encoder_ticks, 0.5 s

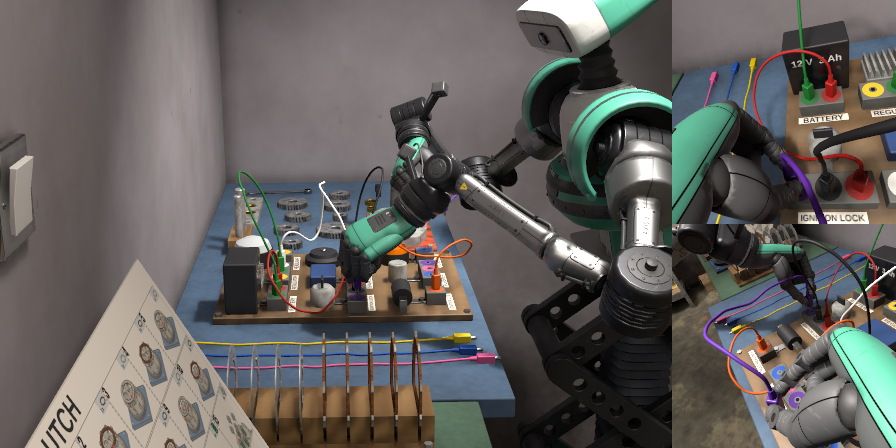R joints 44 35 -29 129 88 -76 37, 343 22 130, -54 53 -65, 70 71 0, 1, tips 15 36 124, 17 58 125, 7 45 62, -10 43 56, -22 42 51. L joints 25 64 -9 134 47 -77 72, 492 238 66, 15 -34 -93, -93 -36 -2, 0, tips 15 -37 124, 16 -58 125, 7 -45 62, -10 -42 56, -22 -42 51. Torso joints 191. Base. Camera 511 1677 591, 1 -96 -29, -100 0 -2
2545,2441,1721,3514,3055,1179,2472,1,15,36,124,17,58,125,7,45,62,-10,43,56,-22,42,51,2329,2778,1945,3568,2587,1167,2865,0,15,-37,124,16,-58,125,7,-45,62,-10,-42,56,-22,-42,51,191,0,0,2048

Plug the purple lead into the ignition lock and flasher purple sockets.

2546,2441,1721,3513,3055,1178,2472,0,17,47,120,18,49,121,7,44,63,-11,42,56,-22,42,51,2310,2778,1942,3565,2571,1187,2860,0,16,-49,120,18,-47,121,7,-45,62,-11,-42,56,-22,-42,51,191,0,0,2048
